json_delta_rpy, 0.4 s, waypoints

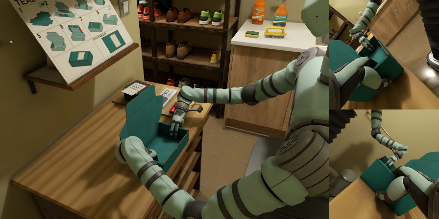R 495 -114 20, -1 46 -89, -2 89 46, 9, tips 13 25 103, 18 47 104, 3 47 104. L 490 112 33, 0 1 -100, -2 100 1, 3, tips 14 -31 103, 18 -47 104, 4 -48 104. Base. Camera 118 688 767, 39 -73 -56, -90 -44 -4

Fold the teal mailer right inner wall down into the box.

{"right": {"position": {"x": -0.9, "y": -1.6, "z": -3.2}, "rotation": {"roll": -5.6, "pitch": -0.2, "yaw": -0.5}, "grip": 0.00, "thumb": {"thumb_x": 0.9, "thumb_y": 5.6, "thumb_z": -0.9}, "index": {"index_x": -0.9, "index_y": -4.5, "index_z": -0.9}, "middle": {"middle_x": 0.0, "middle_y": 0.1, "middle_z": 0.0}}, "left": {"position": {"x": 0.2, "y": -0.7, "z": -3.9}, "rotation": {"roll": 0.0, "pitch": 0.1, "yaw": -0.5}, "grip": 0.00, "thumb": {"thumb_x": 3.0, "thumb_y": -28.9, "thumb_z": -16.4}, "index": {"index_x": -2.0, "index_y": 18.0, "index_z": -10.0}, "middle": {"middle_x": 0.3, "middle_y": 9.0, "middle_z": -4.1}}, "base": {"forward": 0.0, "left": -0.1, "turn_left": 0.0}}
